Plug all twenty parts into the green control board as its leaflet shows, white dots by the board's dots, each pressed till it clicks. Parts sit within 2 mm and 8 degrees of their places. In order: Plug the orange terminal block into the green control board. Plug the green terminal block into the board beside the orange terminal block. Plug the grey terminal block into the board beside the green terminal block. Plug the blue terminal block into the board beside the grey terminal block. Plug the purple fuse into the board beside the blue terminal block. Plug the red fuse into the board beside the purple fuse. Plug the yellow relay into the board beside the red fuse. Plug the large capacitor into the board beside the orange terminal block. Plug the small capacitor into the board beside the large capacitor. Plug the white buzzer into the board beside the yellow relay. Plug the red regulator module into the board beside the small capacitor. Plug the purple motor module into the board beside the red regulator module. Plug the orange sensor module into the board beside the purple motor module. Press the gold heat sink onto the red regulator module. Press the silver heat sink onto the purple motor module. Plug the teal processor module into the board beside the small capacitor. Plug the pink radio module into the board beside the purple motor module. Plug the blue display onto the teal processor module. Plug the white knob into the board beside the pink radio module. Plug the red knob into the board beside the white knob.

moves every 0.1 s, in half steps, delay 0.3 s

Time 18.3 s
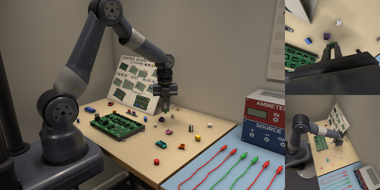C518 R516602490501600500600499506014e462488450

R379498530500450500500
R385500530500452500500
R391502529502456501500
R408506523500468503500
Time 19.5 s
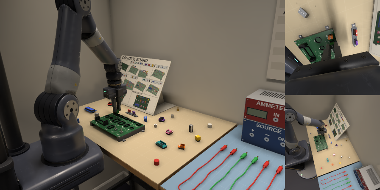C518 R463606504500600500573500568014e441482454

hold
hold
R503498500
hold
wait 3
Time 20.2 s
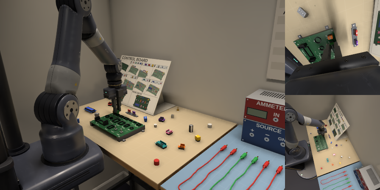C518 R464606504500600500573500568014e441482455

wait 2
R500502497
R500506497
R500506497
R501504498
R501504498
R501506498
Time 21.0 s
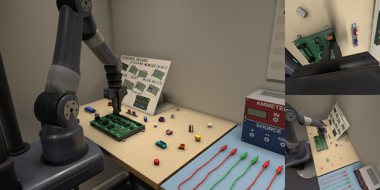C518 R464607504500600500573500568014e441483455

R500506500
R498504499
hold
hold
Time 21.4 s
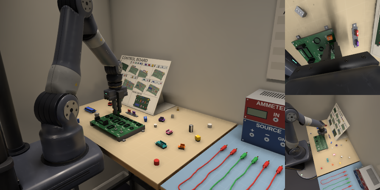C518 R464609504500600500573500568014e442483456

hold
R500510497
R500516497
R500522497
R500526500
R500528500
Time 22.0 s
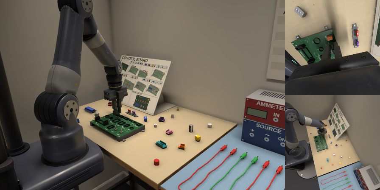C518 R464609504500600501573499568014e442483456

R500526500
R498514499
R498504499
R498502499
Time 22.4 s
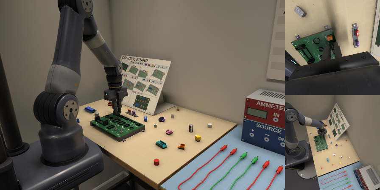C518 R464609504500600500573499568014e442483457

hold
hold
hold
hold
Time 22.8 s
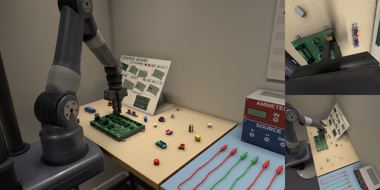C518 R464609504500600500573500568014e442483456

R500500500
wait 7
R501500498500500500513
hold
hold
R498498499
R498494499
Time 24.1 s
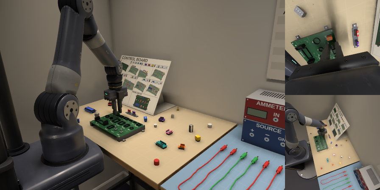C518 R464609504500600500573500568027e442483456

R500480497
R492468501500496500500
R453466516500480500500
R415472531500462500500
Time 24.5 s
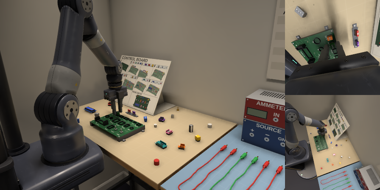C518 R464607504500600500573500568027e441483455

R396486539500450500500
R397504537502448501500
R416522529500456503500
R441532521499468502500
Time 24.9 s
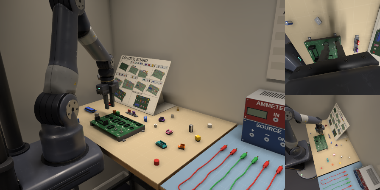C518 R451602509501600500559500581027e436481453

R470532511500482500500
R490526502
R500514497
hold
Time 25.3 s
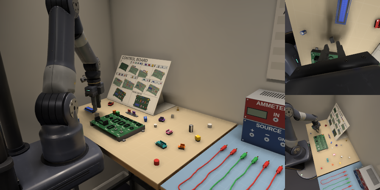C518 R435607515501600500532500595027e429484461

hold
hold
hold
R500512500
R500522500
